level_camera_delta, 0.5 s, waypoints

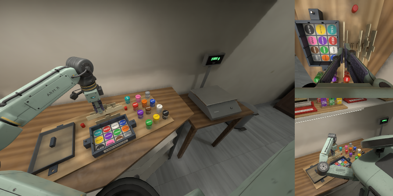R -263 398 376, 0 100 1, -48 -1 88, 2. Base. Camera 1354, 0 64 77, 100 0 0

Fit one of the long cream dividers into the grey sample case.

R558512390499500499498
